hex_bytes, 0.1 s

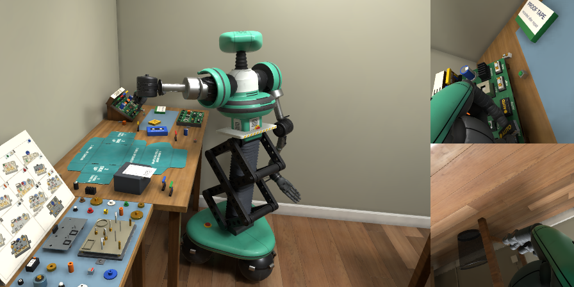R 550 1094 1746, 41 1 -91, 60 75 27, 96, tips 15 -12 123, 21 106 124, 4 106 125, -13 107 122, -28 104 102. L -410 662 1920, -35 93 -7, 18 -1 -98, 3, tips 15 -34 124, 16 -60 124, 6 -44 66, -10 -42 59, -22 -40 54. Base. Camera 1546, 3 41 91, 100 -7 0

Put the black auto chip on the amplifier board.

800800800800800800000800800800800800800800800800800800800800800800800800800800800800FEB8008008008008008008008008008008008008008008007BA781824
